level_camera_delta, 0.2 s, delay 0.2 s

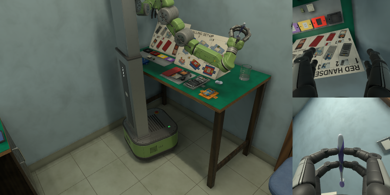R 543 400 1314, 49 -65 59, 87 28 -41, 9, tips 18 -13 130, 18 12 130, -18 11 130, -18 -12 131. L 63 498 2133, 0 100 0, -42 0 91, 126, tips 18 74 147, 18 -74 147, -18 -74 147, -18 74 147. Base. Camera 1585, -4 54 84, 100 8 0

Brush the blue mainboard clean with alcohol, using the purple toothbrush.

R564591543439529533491t500507495i500491496m500494498r500510494 L500500500 B500500500
